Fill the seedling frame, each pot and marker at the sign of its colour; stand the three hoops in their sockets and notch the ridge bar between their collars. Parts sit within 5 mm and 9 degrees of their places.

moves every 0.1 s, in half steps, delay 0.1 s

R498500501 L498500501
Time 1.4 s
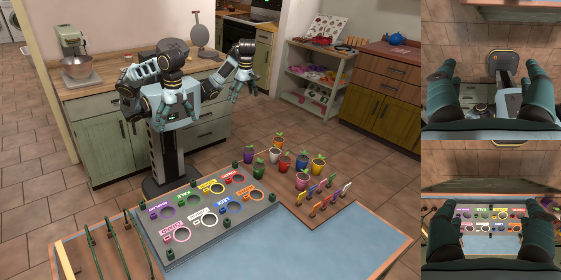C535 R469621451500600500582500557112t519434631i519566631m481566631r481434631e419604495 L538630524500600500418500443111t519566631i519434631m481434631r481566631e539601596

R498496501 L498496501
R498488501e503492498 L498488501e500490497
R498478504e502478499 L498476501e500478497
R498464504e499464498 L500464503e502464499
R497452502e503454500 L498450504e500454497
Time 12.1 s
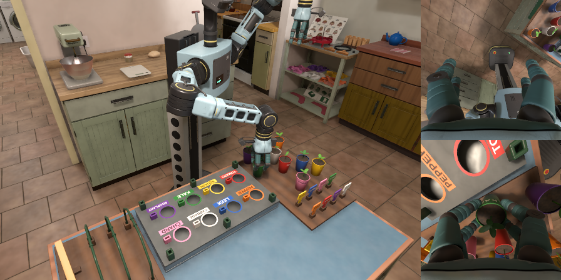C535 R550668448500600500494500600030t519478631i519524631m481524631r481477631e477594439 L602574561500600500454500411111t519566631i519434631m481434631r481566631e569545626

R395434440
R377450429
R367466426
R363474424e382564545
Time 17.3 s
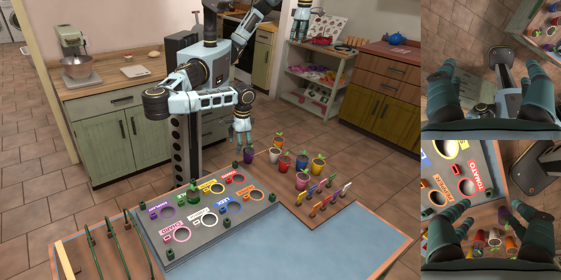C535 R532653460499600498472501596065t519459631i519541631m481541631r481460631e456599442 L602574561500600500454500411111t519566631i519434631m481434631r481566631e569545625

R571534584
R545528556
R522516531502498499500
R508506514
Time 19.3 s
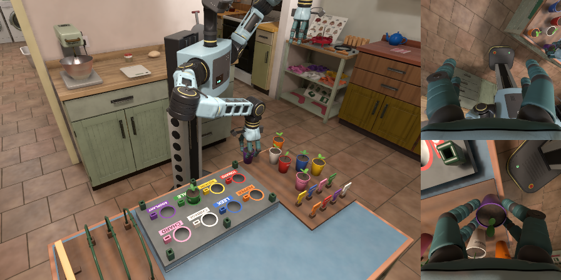C535 R543673474500600500468500595033t519476631i519525632m481526632r481475631e479597439 L602574562500600500454500411111t519566631i519434631m481434631r481566631e569545626

R496470498t500503499i500495499m500495498r500504499
R491442491t500506498i500490497m500489497r500509497
R472416475t500509497i500485495m500484495r500513496
R451402456r500513496
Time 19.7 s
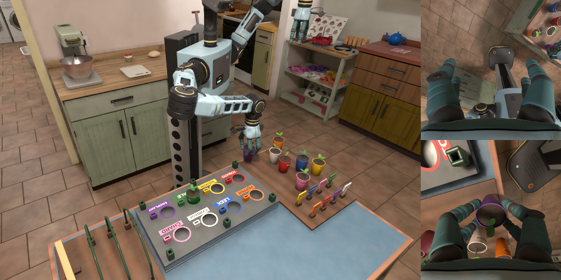C535 R542666472501600500468500595030t519477631i519524631m481525631r481476631e475596439 L602574562500600500454500411111t519566631i519434631m481434631r481566631e569545626

R429406436i500487496
R411420418r500513496
R400438407
R394452401
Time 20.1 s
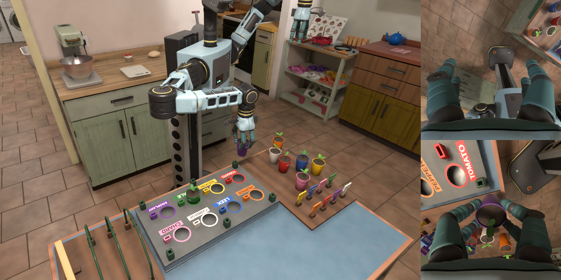C535 R533654463501600500468500595029t519478630i519523631m481524631r481476631e461598440 L602574562500600500454500411111t519566631i519434631m481434631r481566631e569545626

R392464398e390552552
R391472396e402554556
R389478395e418558557
R388480396e429544556
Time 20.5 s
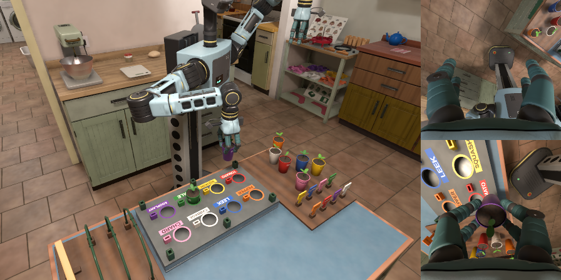C535 R514648444501600500468500595029t519478630i519523631m481524631r481476631e439608450 L602574561500600500454500411111t519566631i519434631m481434631r481566631e569546625

R388482396e439520552
R387484394e445494547
R387484394e447468543
R387486394e460460534
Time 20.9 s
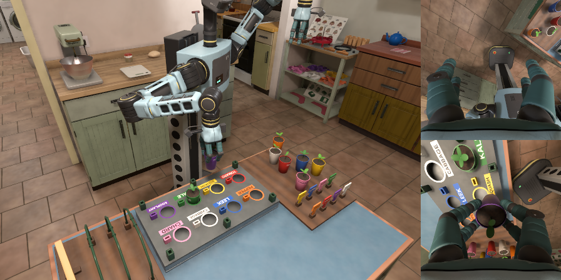C535 R497646428501600501468499595028t519478630i519522631m481524631r481477631e429609458 L602574561500600500454500411111t519566631i519434631m481434631r481566631e569545625

R387490394e467460529 Le500500500
R387496394
R388512396
R390530399
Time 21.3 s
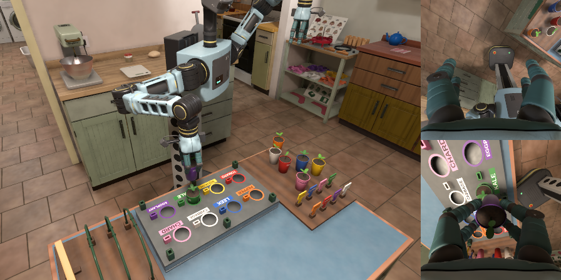C535 R482645413501600501468499595028t519478630i519522631m481524631r481477631e425605462 L602574561500600500454500411111t519566631i519434631m481434631r481566631e569546625

R402558408
R418582424
R440592447e505504494
R462588468e503512498
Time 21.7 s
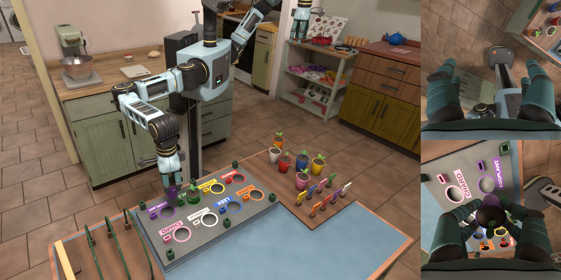C535 R468654399501600501468499595028t519478630i519522631m481524631r481477631e425603462 L602574561500600500454500411111t519566631i519434631m481434631r481566631e569545625

R479562485e502510499
hold
hold
hold
